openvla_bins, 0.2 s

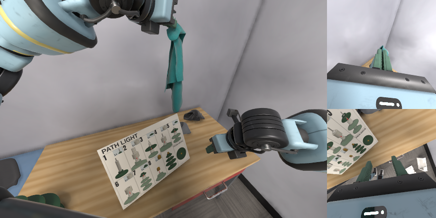R 204 153 416, -5 52 85, 99 -8 11, 56. L 25 -261 332, 56 -29 78, 82 34 -46, 3. Base. Head 9 35. Camera 1451, 0 -81 -58

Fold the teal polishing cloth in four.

128 128 128 128 128 128 130 128 128 128 128 128 128 0 139 106 131 128 128
